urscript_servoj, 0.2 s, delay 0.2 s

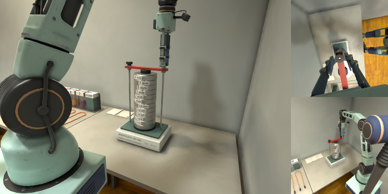R joints 26 21 13 76 -5 84 -102, 518 -141 404, 0 0 -100, -100 2 0, 43. Torso joints 344. Base. Camera -173 -297 465, 90 31 -31, 33 -94 2
servoj([0.4485, 0.3583, 0.2316, 1.3202, -0.0786, 1.4730, -1.7755])
rq_move(176)
set_torso([0.344])
set_base([0.000, 0.000, 0.0000])

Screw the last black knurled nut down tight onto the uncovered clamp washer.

rq_move(218)
